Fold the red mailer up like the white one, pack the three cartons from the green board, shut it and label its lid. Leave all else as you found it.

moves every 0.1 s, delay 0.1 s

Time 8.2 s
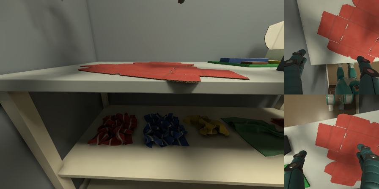C522 R544465324499600500401499514126t500425646i512574647m488574647e601420277 L453455345501600500599499486126t500575645i512426647m488426647e494420288 E509523

hold
R500498500 L500498500e501503503
R500493500e502506506 L500493499e502508507
R500486500e502508509 L500487499e502508510
R501481500501500500500e501502508 L501481500e500503511
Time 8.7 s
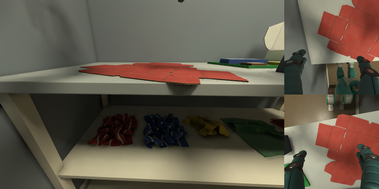C522 R544464324499600500401499514126t500425646i512574647m488574647e602424279 L453454345501600500599499486126t500575645i512426647m488426647e495425290 E509523

R500475499e499494506 L500475499e498494508
R499471499e496490505 L500471499501500500500e496484503
R499474500e496488504 L500474499e496479499
R500477500e497487502 L500476499e496477497
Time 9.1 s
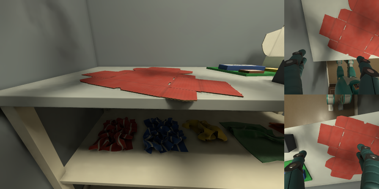C522 R543462323499600501401499514126t500425646i512574647m488574647e600430280 L453452344500600501599500486126t500575645i512426647m488426647e493429291 E509523

R500479499e498485500 L500479500e497478497
R500479499501501499500e498484499 L499479500e497479497
R500476499e496482498 L500476499e496476496
R500477500e496483498 L500477499e496477495
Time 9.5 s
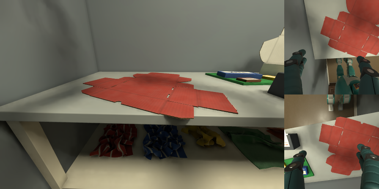C522 R543462321500600502401500514126t500425646i512574647m488574647e599433278 L452452342500600501599500486126t500575645i512426647m488426647e491429288 E509523

R500479499e496484497 L500479499501500500500e496479496
R500482500e497485496 L500482499e497482496
R500484500e497486496 L500485499e497485497
R500481500501500500500e496484495 L500481500e494481496
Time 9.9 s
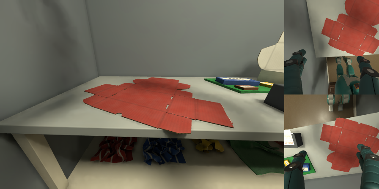C522 R543463319500600502401500514126t500425646i512574647m488574647e597435276 L452453340501600502599500486126t500575645i512426647m488426647e489430285 E509523

R500482499e496485494 L500482500e493481495
R500483499e494486494 L500484500e492482495
R500482501e491485493 L500483500e490480493
R500488502499500500500e490488492 L500488501499500500500e487483494
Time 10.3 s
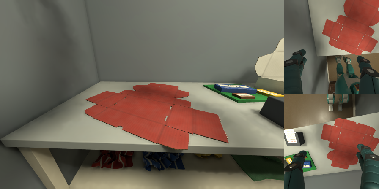C522 R543466318500600502401500514126t500425646i512574647m488574647e594440272 L452457339500600502599500486126t500575645i512426647m488426647e486433281 E509523

R500494502498500501500e489492492 L500495503e486487494
R501502503498500501500e492502497 L501503504498500500500
R501506503e496507502 L501506503
Re499507505
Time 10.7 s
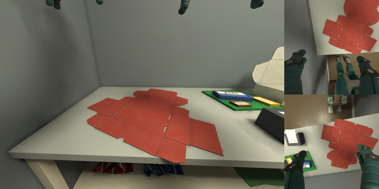C522 R543475319499600499401499514126t500425646i512574647m488574647e590448270 L452465340500600499599500486126t500575645i512426647m488426647e481439280 E509522

hold
L499494498
R499497498500500500500
E490502
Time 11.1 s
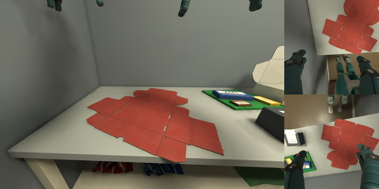C522 R543474319499600500401499514126t500425646i512574647m488574647e590448270 L452464340500600500599500486126t500575645i512426647m488426647e482438280 E509523

E466508
E436515
E417519
E418519
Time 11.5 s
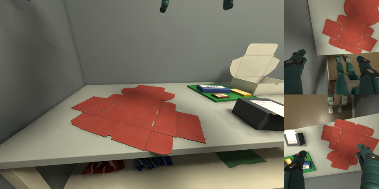C525 R523473326499600499400499493126t500425646i512574647m488574647e579447288 L429463327500600500600500507126t500575645i512426647m488426647e471437274 E497525

E442513
hold
hold
hold
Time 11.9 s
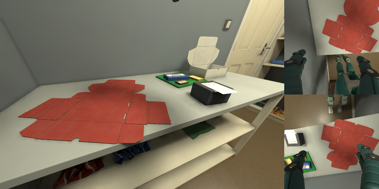C528 R503472328499600499404499473126t500425646i512574647m488574647e566446302 L411462311500600500596500527126t500575645i512426647m488426647e462436268 E485528

hold
hold
hold
R514502499t500502500i500498500m500498500e517495498 L524502501t500497500i500503500m500503500e522495494
R528504497t500505500i500495500m500495500e534490495 L547505502t500495500i500505500m500505500e542491487
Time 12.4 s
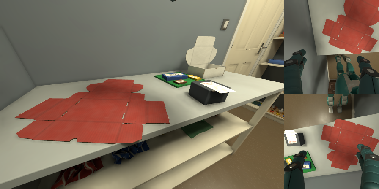C528 R504472328500600499404499473126t500425646i512573647m488573647e569445302 L414462311501600500596499528126t500574646i512427647m488427647e466435267 E485528

R536504496e539487491 L559506502t500495500i500505500m500505500e548490482
R535505496t500504500i500496500m500496500e537487489 L558506501t500496500i500505500m500505500e543490479
R532505496t500504500i500496500m500496500e536487487 L556507502t500496500i500505500m500505500e539489477
R531506496i500496500m500496500e534487485 L554508502i500504500m500504500e534491478
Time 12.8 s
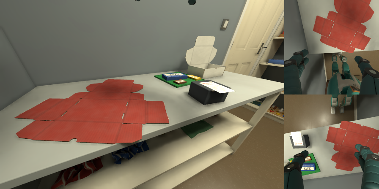C528 R519474326499600499404499473119t500431646i512567647m488567647e585439298 L439465312500600500596500527118t500568646i512434647m488434647e485430258 E485528

R533506497t500503500i500496500m500496500e532490485 L556508502t500497500i500504500m500504500e532499481
R534504497t500503500i500496500m500496500e530496486 L557506502t500497500i500504500m500504500e530507484
R534506497i500496500m500496500 L557508502t500497500i500504500m500504500e527511486
R530505497t500503500i500496500m500496500 L552507502t500497500i500504500m500504500e522505484
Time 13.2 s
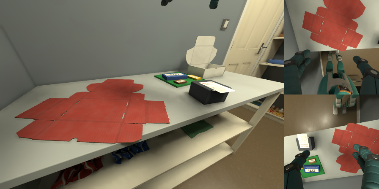C528 R532476325499600499404499473111t500435646i512563647m488563647e595437293 L460468313500600499596500527110t500565646i512438647m488438647e495431252 E485528

R518503498t500503500i500496500m500496500 L532504501t500497500i500504500m500504500e511497489
Rt500503500i500496500m500496500 L510500500t500497500i500504500m500504500e503497495
R499501500500500499500t500503500i500496500m500496500 Lt500497500i500504500m500504500
Rt500503500i500496500m500496500 Lt500497500i500504500m500504500
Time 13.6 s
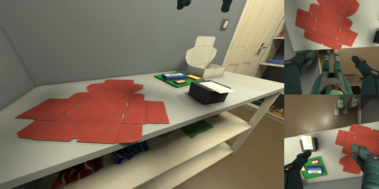C528 R538478325499600499404499473102t500439646i512558647m488558647e602438290 L472470313500600499596500527100t500561646i512443647m488443647e501432248 E485528

Rt500503500i500496500m500496500 Lt500497500i500504500m500504500
Rt500503500i500496500m500496500 Lt500497500i500504500m500504500
R501499500t500503500i500496500m500496500 L501499499t500496500i500504500m500504500
Rt500504500i500496500m500496500 Li500504500m500504500
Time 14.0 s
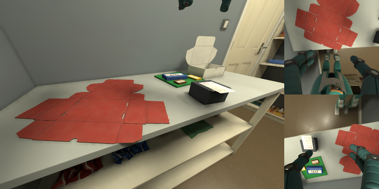C528 R538478325500600500404499473094t500442646i512553647m488553647e602438290 L472470313500600499596500527092t500557646i512447647m488447647e501432248 E485528

Ri500496500m500496500 Lt500496500i500505500m500505500
Rt500504500i500496500m500496500 Lt500496500i500505500m500505500
Rt500504500i500496500m500496500 Lt500496500i500505500m500505500
Ri500496500m500496500 Lt500496500i500505500m500505500
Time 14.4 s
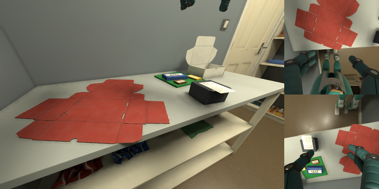C528 R538478325499600499404499473085t500447646i512549647m488549647e602438289 L472470313500600499596500527083t500553646i512453647m488453647e501432248 E485528

Rt500504500i500496500m500496500 Lt500496500i500505500m500505500
Rt500504500i500496500m500496500 Lt500496500i500505500m500505500 B500498502
Ri500496500m500496500 Lt500496500i500505500m500505500 B500494506
R501500500t500504500i500495500m500495500 Lt500496500i500505500m500505500 B501489512
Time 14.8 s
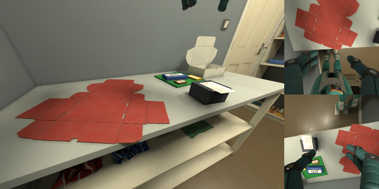C528 R538477325500600500404500473076t500451646i512544647m488544647e603438290 L472470313500600499596500527073t500548646i512458647m488458647e501432248 E485528

Rt500504500i500495500m500495500 Lt500496500i500505500m500505500 B502485517
Ri500495500m500495500 Lt500496500i500505500m500505500 B502480522
Rt500503500i500495500m500495500 Lt500496500i500505500m500505500 B502476527
Rt500503500i500495500m500495500 Lt500496500i500505500m500505500 B502472531
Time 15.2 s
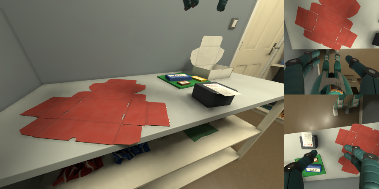C528 R538477325500600500404500473067t500455646i512539647m488539647e603438289 L472470313501600499596500527063t500544646i512464647m488464647e501432248 E485528

Rt500504500i500495500m500495500 Lt500495500i500505500m500505500 B503470534
Rt500504500i500495500m500495500 Lt500495500i500505500m500505500 B503467537
Rt500504500i500495500m500495500 Lt500495500i500505500m500505500 B503465539
Rt500505500i500495500m500495500 Lt500495500i500505500m500505500 B504464540
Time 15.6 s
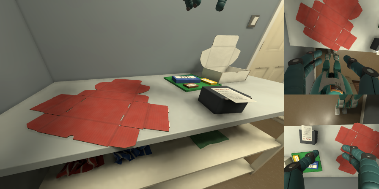C528 R538477325500600499404499473058t500459646i512534647m488534647e602438289 L472470313500600499596500527052t500538646i512469647m488469647e501432248 E485528

Rt500505500i500494500m500494500 Lt500495500i500505500m500505500 B504463541
Rt500505500i500494500m500494500 Lt500495500i500505500m500505500 B504463541
Rt500505500i500494500m500494500 Lt500494500i500505500m500505500 B504464540
Rt500506500i500494500m500494500 Lt500494500i500505500m500505500 B504465539
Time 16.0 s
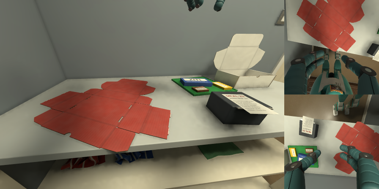C528 R538477325500600499404499473046t500464646i512527647m488527647e602438289 L472470313500600499596500527041t500533646i512474647m488474647e501432248 E485528

Rt500506500i500494500m500494500 Lt500494500i500505500m500505500 B503467537
Rt500506500i500494500m500494500 Lt500494500i500505500m500505500 B503469534
Rt500506500i500494500m500494500 Lt500494500i500505500m500505500 B502472531
Rt500506500i500494500m500494500 Lt500494500i500505500m500505500 B502476527
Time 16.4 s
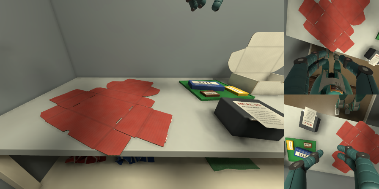C528 R538477325500600499404499473034t500470646i512521647m488521647e602438288 L472470313500600499596500527030t500526646i512479647m488479647e500432248 E485528

Rt500506500i500494500m500494500 Lt500494500i500505500m500505500 B502480522
Rt500506500i500494500m500494500 Lt500494500i500505500m500505500 B501484517
Rt500506500i500494500m500494500 Lt500494500i500506500m500506500 B501489513
Rt500506500i500494500m500494500 Lt500494500i500506500m500506500 B501494507
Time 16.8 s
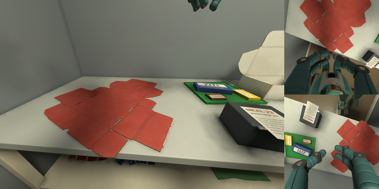C528 R538478325499600499404499473018t500478646i512514647m488514647e602438289 L472470313500600499596500527015t500518646i512486647m488486647e500432248 E485528

Rt500506500i500494500m500494500 Lt500494500i500506500m500506500
Rt500506499i500494499m500494499 Lt500494500i500506500m500506500
Rt500506499i500494499m500494499 Lt500494500i500506500m500506500
Rt500506500i500495500m500495500 Lt500494500i500505500m500505500
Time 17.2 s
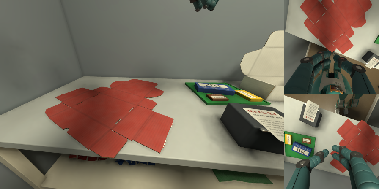C528 R538477325500600500404499473005t500485645i512507647m488507647e602438289 L472470313500600499596500527002t500511646i512492647m488492647e501432248 E485528

Rt500505500 Lt500494500
Rt500505500i500498500m500498500 Lt500493497i500506498m500506498
Rt500505500 Lt500483491i500513493m500513493
Rt500502499i500498499m500498499 Lt500482490i500515493m500515493
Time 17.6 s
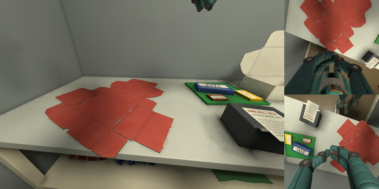C528 R538477325499600500404499473000t500491645i512504647m488504647e602438289 L472470313500600499596500527000t500505645i512497646m488497646e501432248 E485528

Rt500510495i500491496m500491496 Lt500478486i500518490m500518490
Rt500521488i500483491m500483491 Lt500483490i500514493m500514493
Rt500525484i500480488m500480488 Lt500492496i500506497m500506497
Rt500518489i500486492m500486492 Lt500497499i500502499m500502499
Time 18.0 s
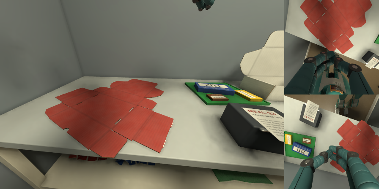C528 R538477325499600500404499473000t500497643i512500645m488500645e602438289 L472470313500600499596500527000t500503644i512499645m488499645e501432248 E485528

Rt500510495i500491496m500491496 Lt500502501i500498501m500498501 E504500
Rt500503498i500497499m500497499 Lt500502500 E522500
Rt500497501i500502501m500502501 E545500
Rt500497500i500502500m500502500 E560500
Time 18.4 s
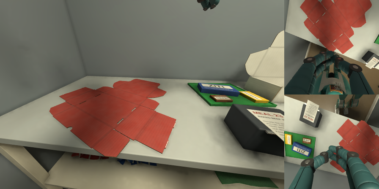C528 R543477323499600500402499478000t500495644i512501645m488501645e605438285 L476470315500600499597500523000t500505644i512497646m488497646e502432248 E488528

Rt500498500i500502500m500502500 Lt500499499 E554500
Ri500501500m500501500
hold
Lt500499500
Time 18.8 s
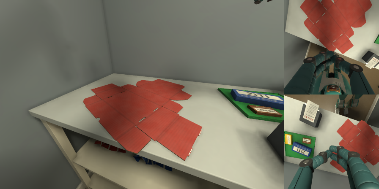C528 R562477312499600500400499499000t500493643i512502645m488502645e615438262 L495470318500600499600500502000t500505644i512497646m488497646e506432248 E500528

Li500501499m500501499
hold
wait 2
L488496519
Rt500500501i500499500m500499500 L475492538
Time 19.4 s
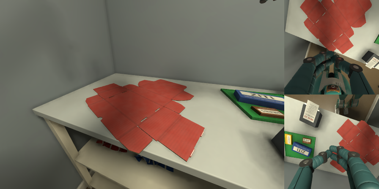C528 R563477312499600500400499499000t500493644i512502645m488502645e615438261 L494469321500600500600500501000t500505644i512497646m488497646e504431251 E500528

L469491546
L471491543
L479493531
L487496519
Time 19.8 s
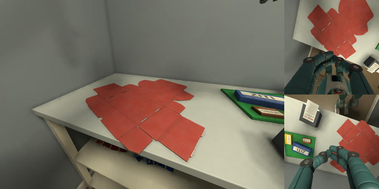C528 R563477312499600500400499499000t500493644i512502646m488502646e615438261 L482465338500600499600500501000t500505644i512497646m488497646e485430268 E500528

L492497514i500501500m500501500
L492497514500500500500
L491497515
L490497514
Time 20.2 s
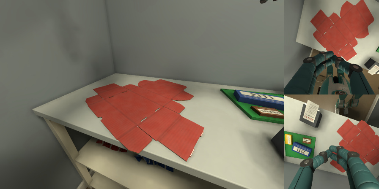C528 R563477312499600500400499499000t500493644i512502646m488502646e615438261 L478464345500600499600500501000t500505644i512497646m488497646e471432276 E500528

L492499508e462508516
L496500502500500500500e483504507
hold
L502500500
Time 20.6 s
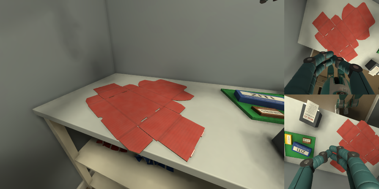C528 R563477312499600500400499499000t500493644i512502646m488502646e615438261 L476463347500600499600500502000t500505644i512497646m488497646e461434280 E500528

hold
L500500501t500498500
L499501504502502500500
L498502510505504501500i500502499m500502499
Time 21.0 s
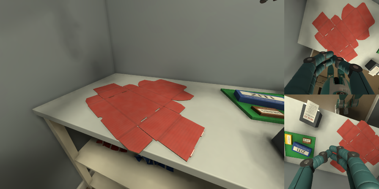C528 R563477312499600500400499499000t500493644i512502646m488502646e615438261 L476463348500600501600500500000t500505645i512497646m488497646e461434280 E500528

L497502517508506502500i500501499m500501499e502501500
L495501524511508503500t500499500e504501498
L494500531515510504500e503502500
L493497536518513506500e502503501
